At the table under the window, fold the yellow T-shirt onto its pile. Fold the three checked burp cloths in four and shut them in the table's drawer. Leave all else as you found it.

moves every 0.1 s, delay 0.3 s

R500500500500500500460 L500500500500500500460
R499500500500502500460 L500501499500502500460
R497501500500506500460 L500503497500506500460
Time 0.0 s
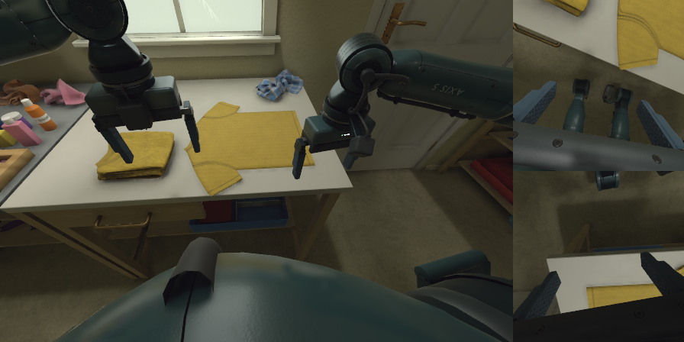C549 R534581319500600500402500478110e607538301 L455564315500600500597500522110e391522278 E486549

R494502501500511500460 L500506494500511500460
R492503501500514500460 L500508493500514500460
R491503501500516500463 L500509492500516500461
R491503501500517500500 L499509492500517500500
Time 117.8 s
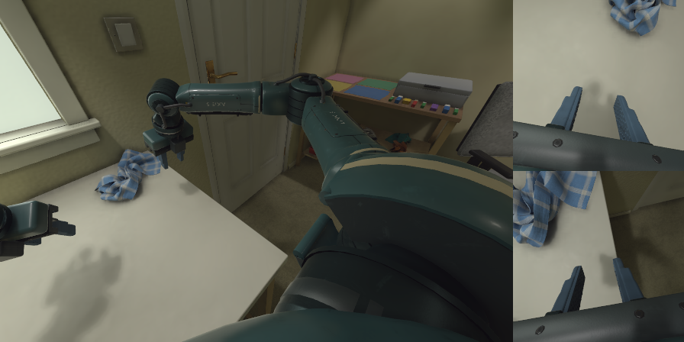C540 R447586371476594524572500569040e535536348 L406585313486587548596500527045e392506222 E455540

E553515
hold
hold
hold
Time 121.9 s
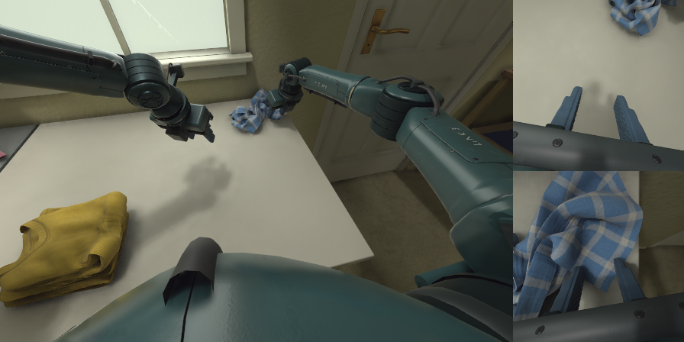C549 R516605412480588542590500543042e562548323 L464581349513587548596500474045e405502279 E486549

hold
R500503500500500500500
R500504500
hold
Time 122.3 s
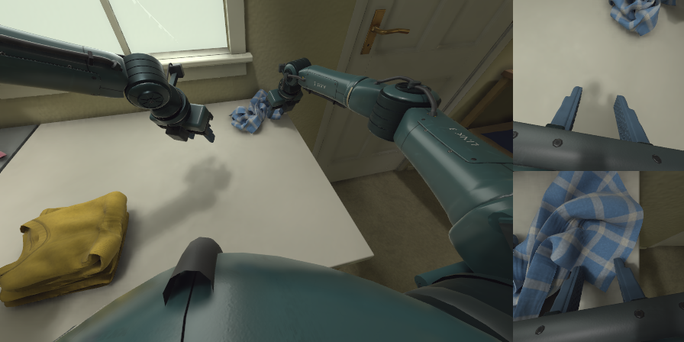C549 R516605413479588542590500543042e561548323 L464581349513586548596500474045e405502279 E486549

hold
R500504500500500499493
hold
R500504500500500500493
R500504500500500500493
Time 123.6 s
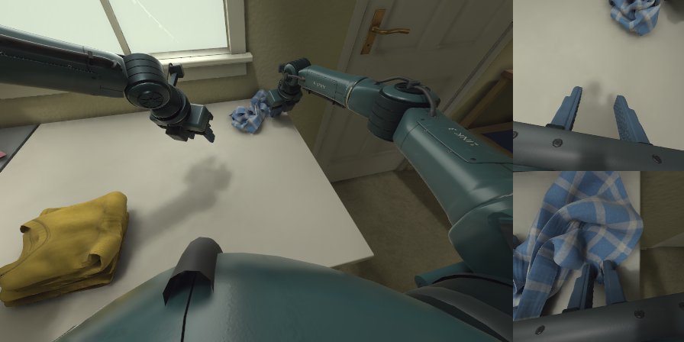C549 R515605413479588543590500543015e561548323 L464581349513586548596500474045e405502279 E486549

R500505500499500499497
hold
hold
hold
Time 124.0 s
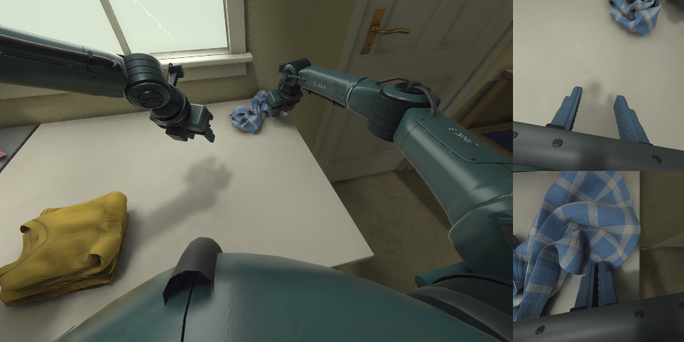C549 R516605413479588543590500543003e561548323 L464581349513586548596500474045e405502279 E486549

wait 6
R500504499
hold
R500505500
hold
hold
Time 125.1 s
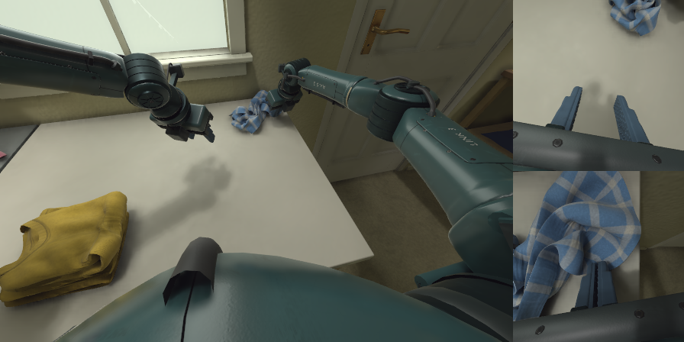C549 R516605413479588543590500543002e561548323 L464581349513586548596500474045e405502279 E486549

hold
R499495497 L499501499500500500535
R498484494 L497501497
R496469491 L494500494
R495461488 L493499492
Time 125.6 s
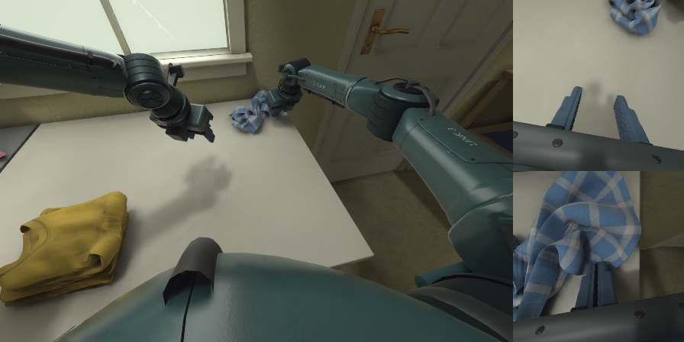C549 R516605413479588543590500543002e561548323 L464581349513586548596500474045e405502279 E486549

R494458486500501501500 L492499491500502500500
R494459485501501501500 L491499491502503499500e482505490
R493460484502500501500 L489498489503504499500e477510488
R491460483503500501500 L488497488503504499500
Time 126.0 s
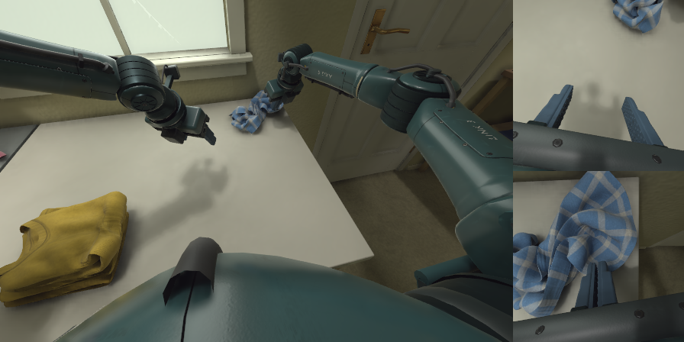C549 R514594409480588543590500543002e566542322 L462582347513586549596500474072e402502277 E486549

R490461482503500502500 L487496487504505498500
R490461481503500502500 L486496486504505498500
R490461480503500502500 L485495486504505498500e475509478
R490461479503500501500 L486494486504505499500e473515477
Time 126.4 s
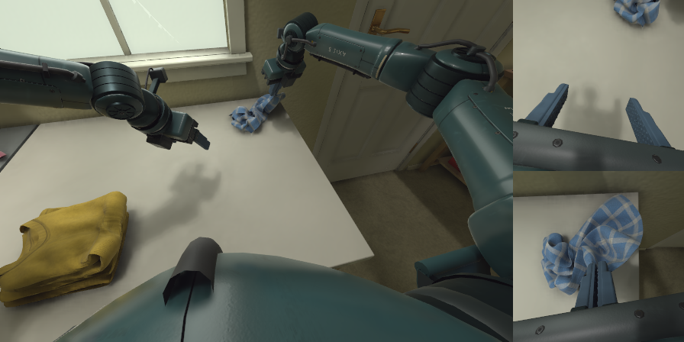C549 R511577403479587545590500543002e573534321 L457581343517585551595500469080e394504272 E486549

R490462479502500501500 L486495486504506499500e476514477
R490462479502500502500 L487495486504506499500
R492461479503500502500 L489495487504505498500
R493462479503500501500 L491496488504505498500
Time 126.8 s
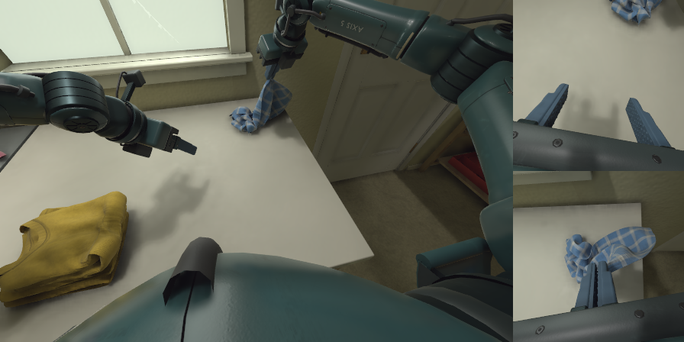C549 R507560394477584550590500543002e577527319 L451578337523581554592500462080e383508263 E486549

R493462479503500501500 L491497489504505498500
R493462479504500502500 L493497489504504498500e486512480
R495462478504500502500 L494496489503504498500e486515480
R496462477503500502500 L494496490503504498500e488514480
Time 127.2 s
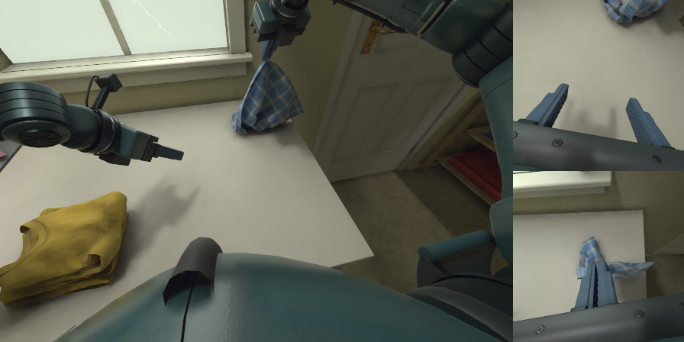C549 R503544385475581553590500543002e579520317 L446576331529577557589500454080e376512253 E486549

R496462477503500502500 L494497490504504497500
R496462477504500502500e501480492 L495497490504505497500
R496462477504500502500 L496497489504505498500
R497463477503500501500 L497496490504504498500
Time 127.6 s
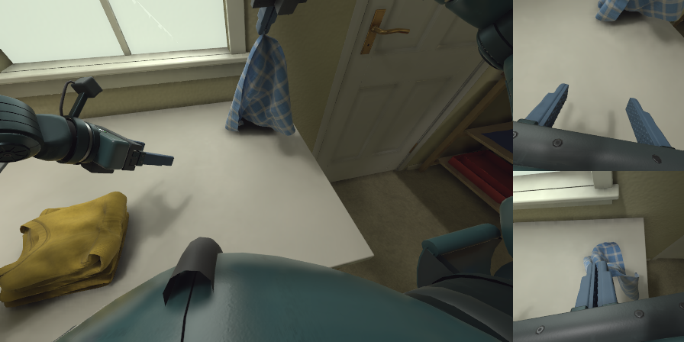C549 R501528375473577557590500543002e580514314 L443575327535573559586500449080e370517245 E486549

R498467478503500501500 L498497492503504498500
R498471481503500501500 L498498493503503498500
R499478485502500501500 L499499495502502498500
R499484490501500501500 L500500496501502499500
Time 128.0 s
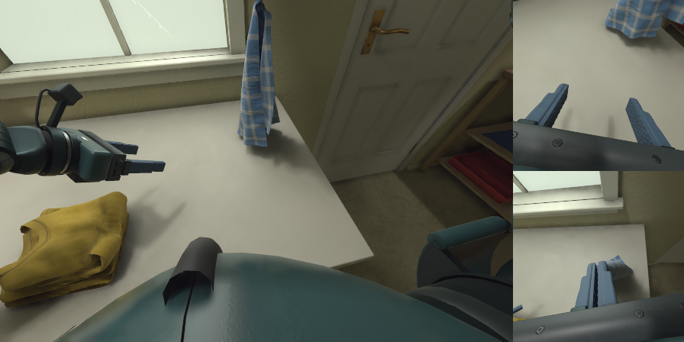C549 R499512365471573561590500543002e580506311 L441574322542568561582500443080e367522237 E486549

R500492495 L500500498
R500498499
hold
hold
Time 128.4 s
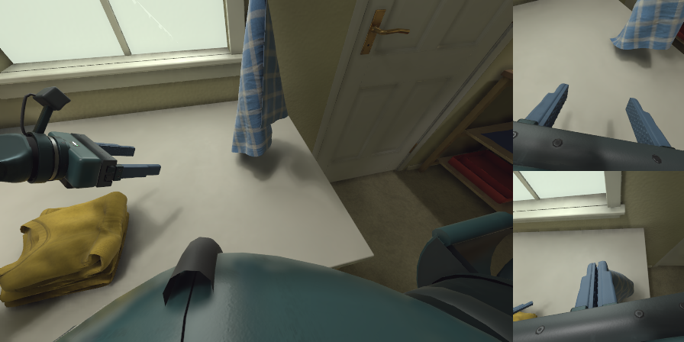C549 R499502359470571564590500543002e579501309 L441573320546565561580500440080e365524232 E486549

hold
hold
hold
hold
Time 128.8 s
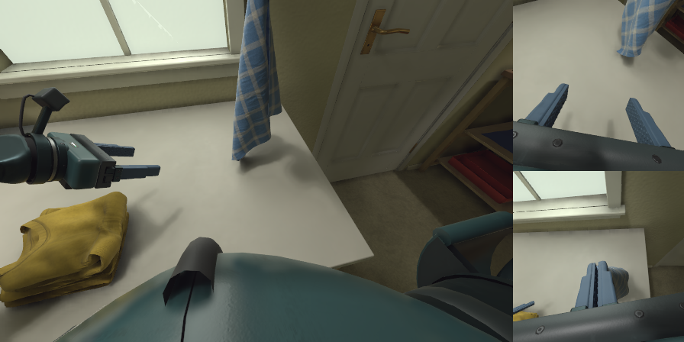C549 R499501358470571564590500543002e579501309 L441573320546565561580500439080e365524232 E486549

hold
hold
hold
hold
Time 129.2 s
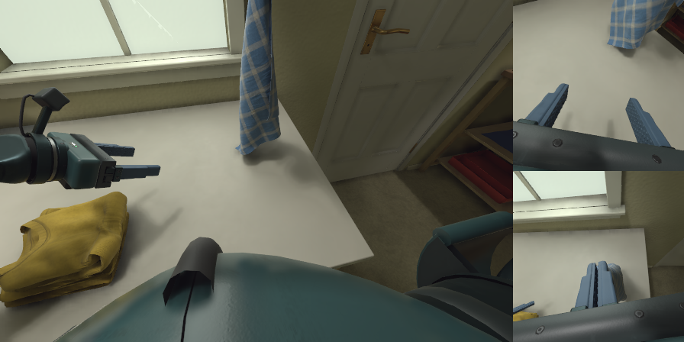C549 R499501358470571564590500543002e579501309 L441573320546565561580500440080e365524232 E486549

hold
hold
hold
hold
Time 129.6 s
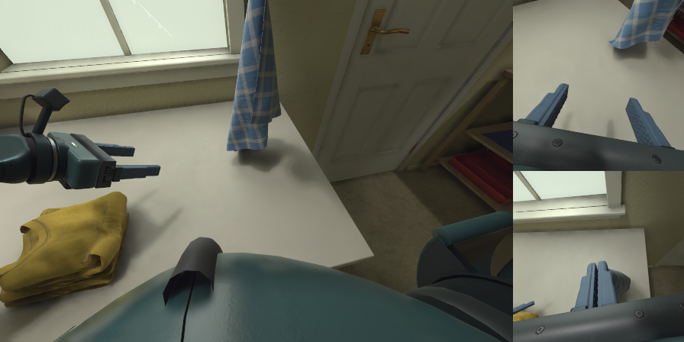C549 R499501358470571564590500543002e579501309 L441573320546565561580500439080e365524232 E486549

hold
hold
hold
hold
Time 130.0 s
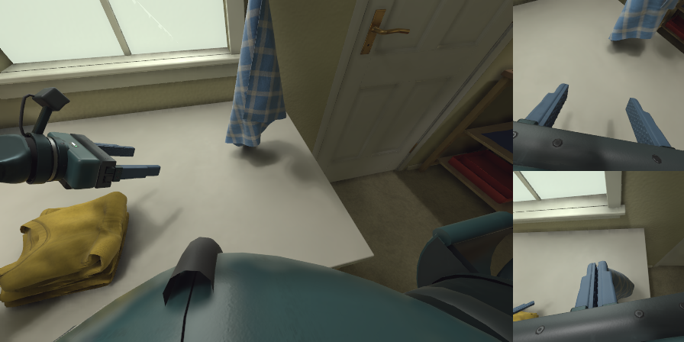C549 R499501358470571564590500543002e579501309 L441573320546565561580500439080e365524232 E486549

hold
hold
hold
hold
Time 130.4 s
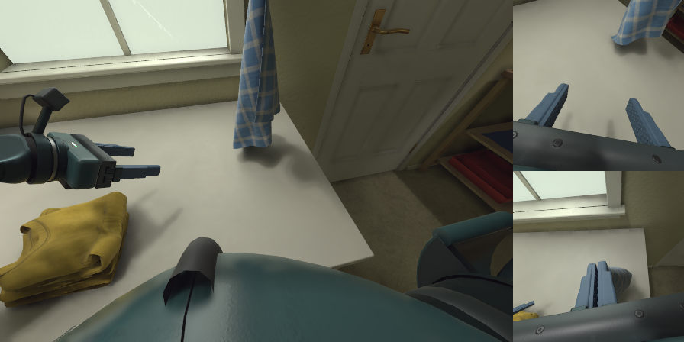C549 R499501358470571564590500543002e579501309 L441573320546565561580500439080e365524232 E486549

hold
hold
hold
hold
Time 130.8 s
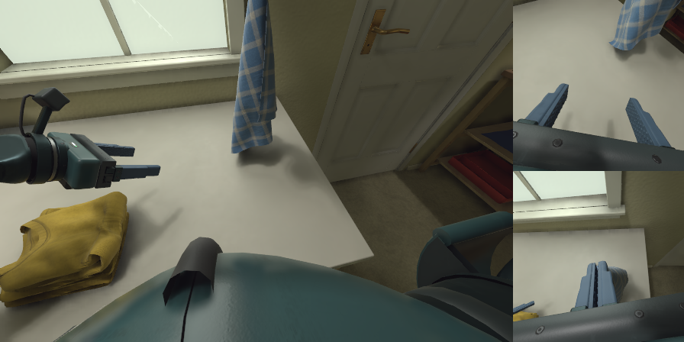C549 R499501358470571564590500543002e579501309 L441573320546565561580500439080e365524232 E486549

hold
hold
hold
hold
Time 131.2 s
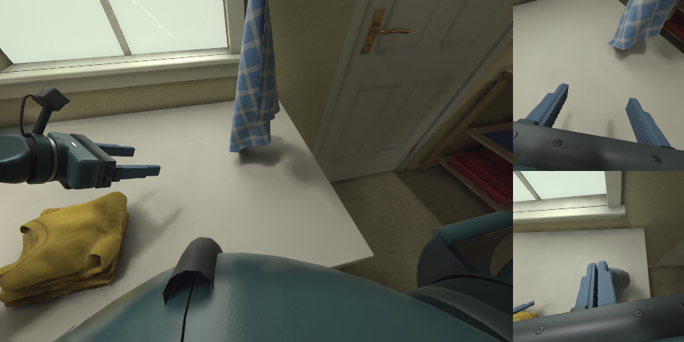C549 R499501358470571564590500543002e579501309 L441573320546565561580500439080e365524232 E486549

hold
hold
hold
hold
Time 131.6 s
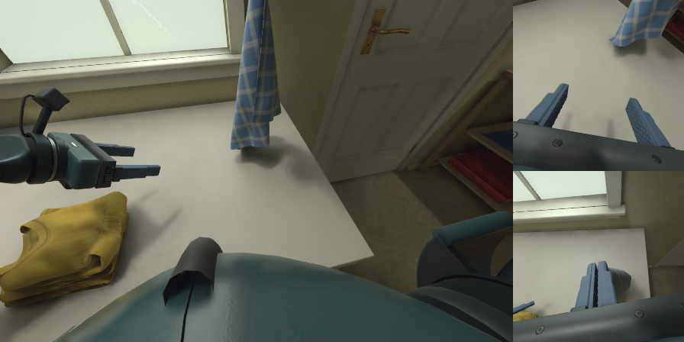C549 R499501358470571564590500543002e579501309 L441573320546565561580500439080e365524232 E486549

hold
hold
hold
hold
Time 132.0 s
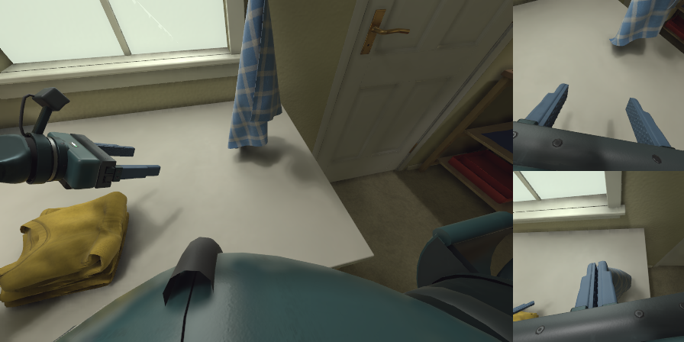C549 R499501358470571564590500543002e579501309 L441573320546565561580500439080e365524232 E486549

hold
hold
hold
hold
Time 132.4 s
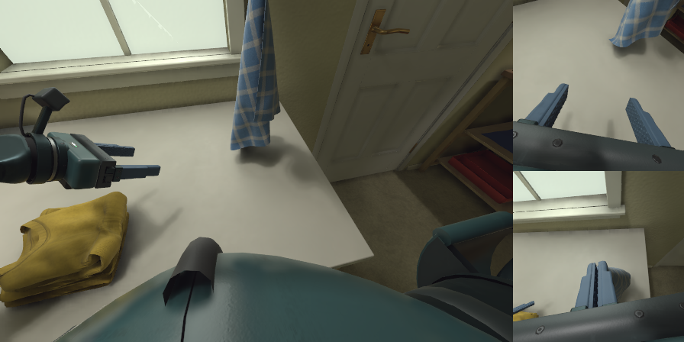C549 R499501358470571564590500543002e579501309 L441573320546565561580500439080e365524232 E486549

L501499503502503498464
L502498506504505496500e498508498
L504498509505508494500e498512501
L506497511506510493500
L508497513508511492500
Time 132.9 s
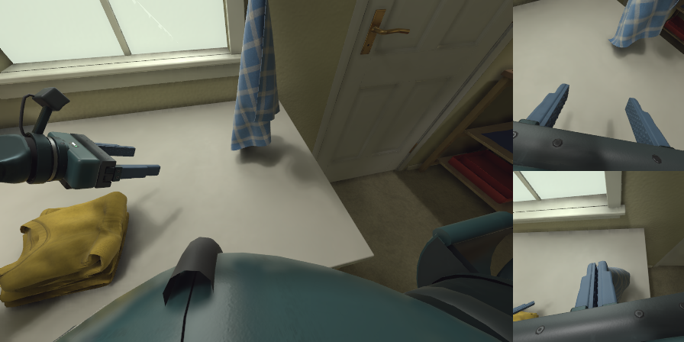C549 R499501358470571564590500543002e579501309 L441573320548563561579500438073e365524232 E486549

L510497513508511492500
L512498513508511492500
L514497512508511492500
L515497511508511492500
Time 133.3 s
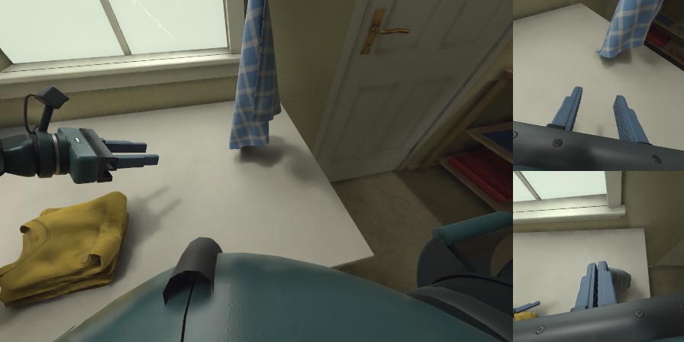C549 R499501358470571564590500543002e579501309 L444571325562553558569498428044e365529234 E486549

L516497511507511492500
L519498511506512492500
L522499510505512492500
L524500511504512491500e514534525
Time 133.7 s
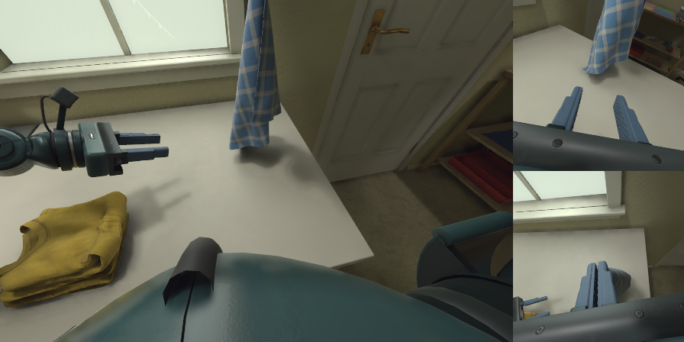C549 R499501358470571564590500543002e579501309 L449570330576539552557499418044e366538240 E486549

L526500511504513492500e518539526
L526501511503512493500e520536525
L524500509503510494500e520529522
L519500507502507495500e517521517
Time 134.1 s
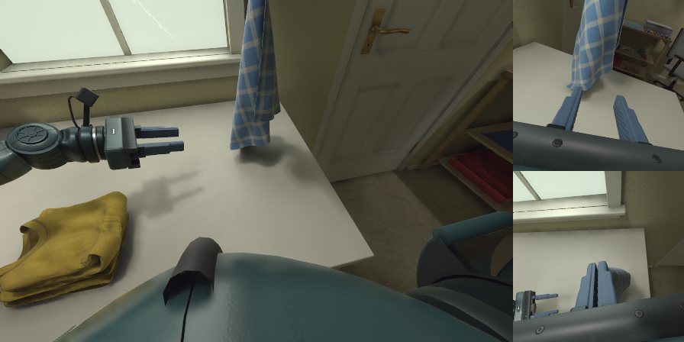C549 R499501358470571564590500543002e579501309 L458570334588525540541499409044e370551249 E486549

L513500505501505497500e513515511
L507500503501502498500e507508506
hold
hold
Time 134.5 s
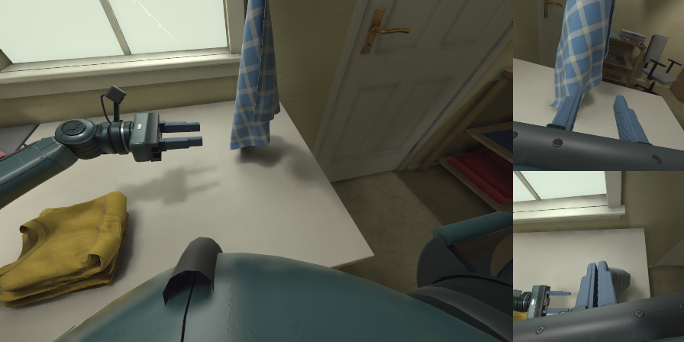C549 R499501358470571564590500543002e579501309 L468570338595515527527500404044e378563258 E486549

hold
hold
L503499498500499500486
L507496495e500503497
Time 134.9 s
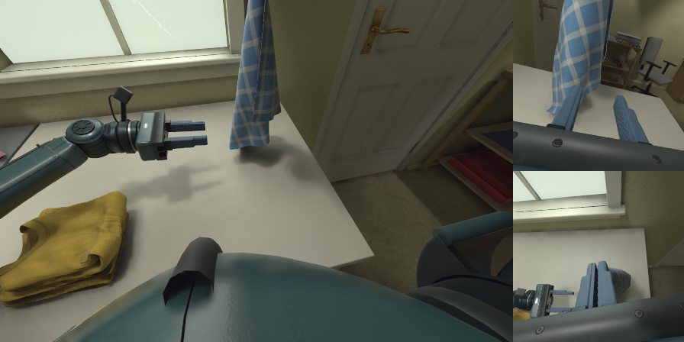C549 R499501358470571564590500543002e579501309 L470570339596513525525500403044e380565260 E486549

L511494493500498499500e501506497
L514493493500497499500e500504497
L515493493501496499500e499501498
L515493495501496498500e500499500
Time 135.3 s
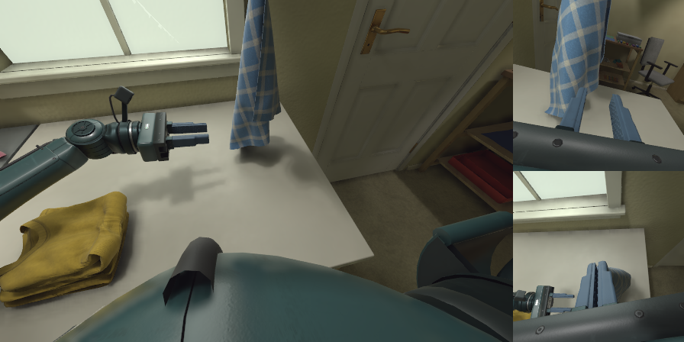C549 R499501358470571564590500543002e579501309 L472569338596513526526500404030e380566259 E486549

L515495497501497498500
L515495498500497499500
L515496499500497499500
L515497502501497499500
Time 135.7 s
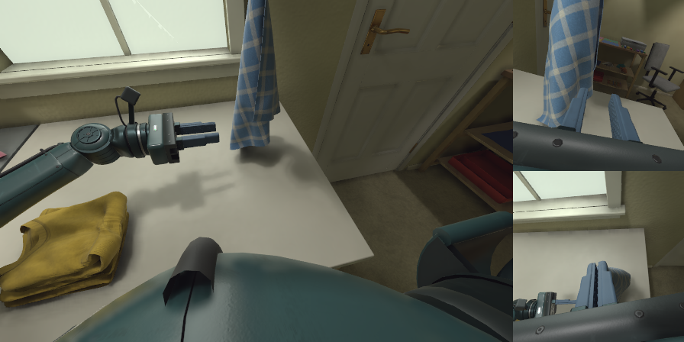C549 R499501358470571564590500543002e579501309 L478566335594511531532500405030e380567259 E486549

L517499504501497499500
L518498506500497499500
L518499506500497499500
L516499507500496499500
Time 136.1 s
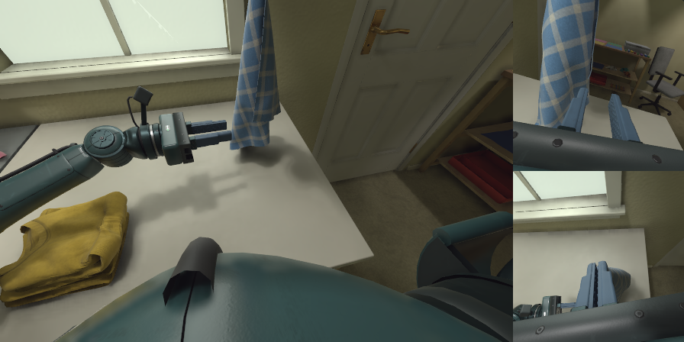C549 R499501358470571564590500543002e579501309 L485565335593509536536500407030e381566261 E486549

L513499506
L509499506500498500500
L504500509
L499500511e504501505
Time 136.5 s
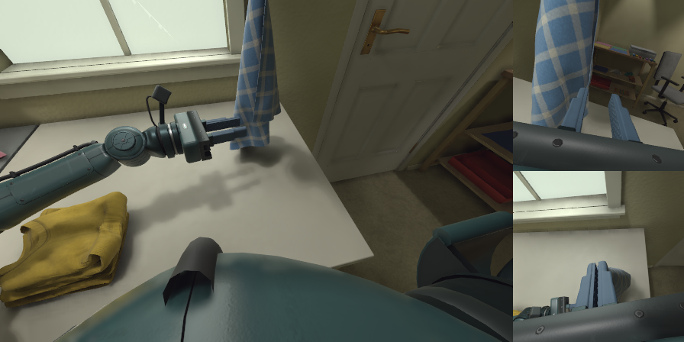C549 R499501358470571564590500543002e579501309 L492564338591508540540500408030e384565266 E486549

L497501510e503502503
L497500508
L499499505
hold
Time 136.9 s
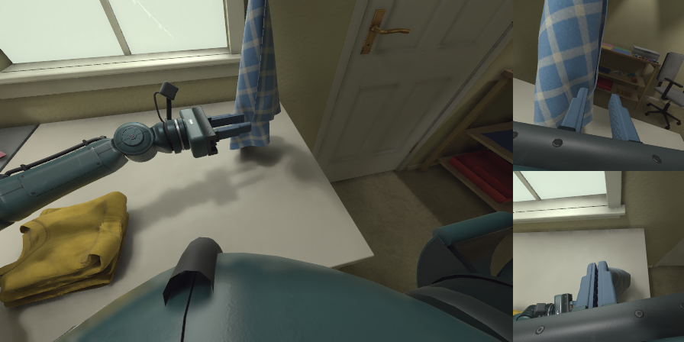C549 R499501358470571564590500543002e579501309 L493564342591508541541500409030e386563269 E486549

L500500500
hold
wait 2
L501500502
L503500503
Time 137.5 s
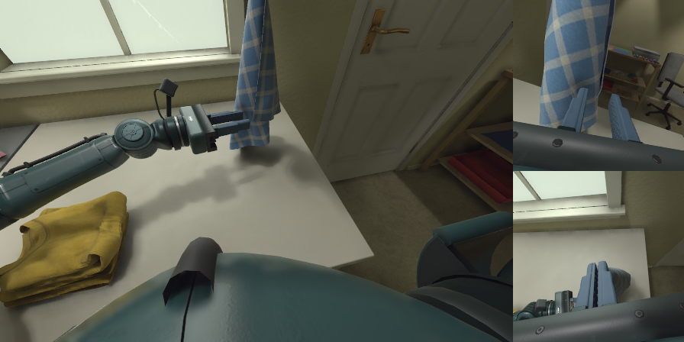C549 R499501358470571564590500543002e579501309 L493564343591508541541500409030e387564270 E486549

L505499505501499499500
L506499506
L507500505
L508500504
L508500503
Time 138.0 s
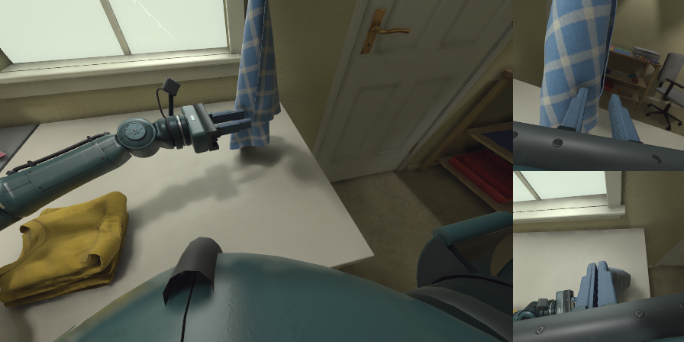C549 R499501358470571564590500543002e579501309 L494564344591507542542500409030e388564271 E486549

L508500503
L507500503
L507499503
L505500502
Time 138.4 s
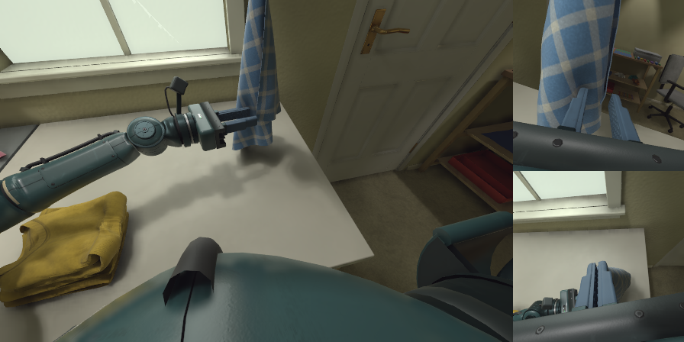C549 R499501358470571564590500543002e579501309 L498564346591507542542500409030e391564274 E486549

L503500501
L502500500
L501500500
hold
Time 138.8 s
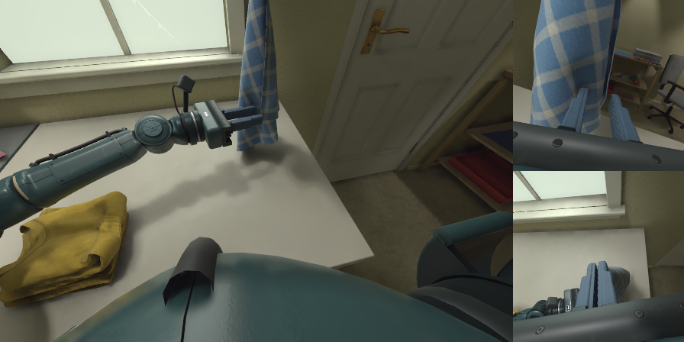C549 R499501358470571564590500543002e579501309 L500563347591507542542500409030e393564276 E486549

hold
hold
hold
hold
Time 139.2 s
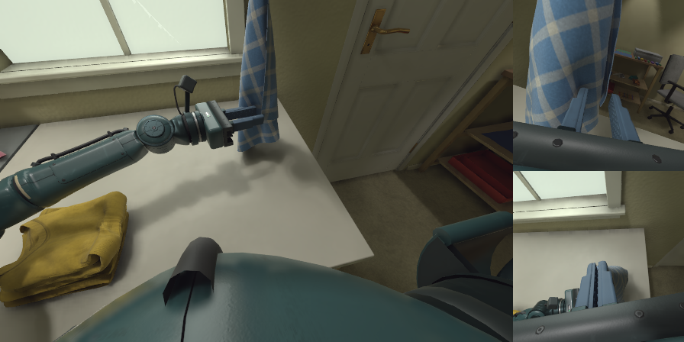C549 R499501358470571564590500543002e579501309 L500564347591507542542500409030e393564276 E486549

hold
hold
hold
hold
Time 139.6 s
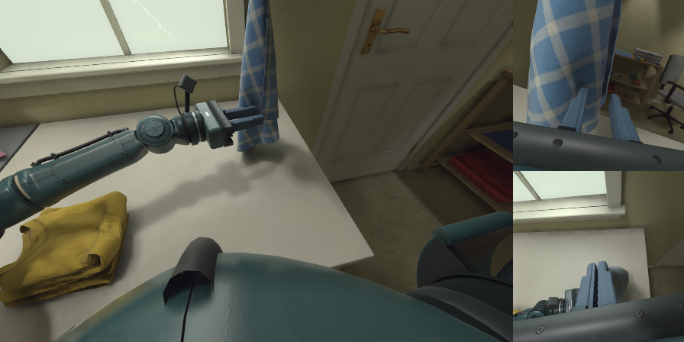C549 R499501358470571564590500543002e579501309 L500564347591507542542500409030e393564276 E486549

L498500496500501500506
L495501491500502500500
L494503488500503500500
L495505487500504500500
L498506487500505500500
